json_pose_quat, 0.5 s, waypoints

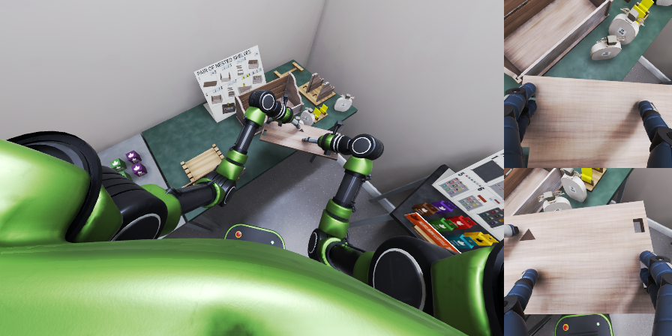R 556 -195 234, 52 2 -85, -6 -100 -6, 126, tips 0 -72 145, 12 71 147, -12 71 146. L 638 -19 232, 44 -12 -89, -12 -99 7, 126, tips 0 72 146, 12 -71 146, -12 -71 147. Base. Camera 92 12 861, 41 9 -91, 21 -98 0
{"right": {"position": [0.556, -0.195, 0.234], "rotation": [0.022, -0.962, 0.037, -0.270], "gripper": 0.126, "thumb": [0.000, -0.072, 0.145], "index": [0.012, 0.071, 0.147], "middle": [-0.012, 0.071, 0.146]}, "left": {"position": [0.638, -0.019, 0.232], "rotation": [0.047, 0.971, -0.053, 0.228], "gripper": 0.126, "thumb": [0.000, 0.072, 0.146], "index": [0.012, -0.071, 0.146], "middle": [-0.012, -0.071, 0.147]}, "base": [0.000, 0.000, 0.000]}

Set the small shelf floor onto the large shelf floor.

{"right": {"position": [0.556, -0.198, 0.234], "rotation": [0.016, -0.962, 0.038, -0.269], "middle": [-0.012, 0.094, 0.134]}, "left": {"position": [0.640, -0.015, 0.232], "rotation": [0.042, 0.971, -0.055, 0.228], "thumb": [0.000, 0.072, 0.145], "middle": [-0.012, -0.093, 0.136]}, "base": [-0.026, 0.015, -0.022]}
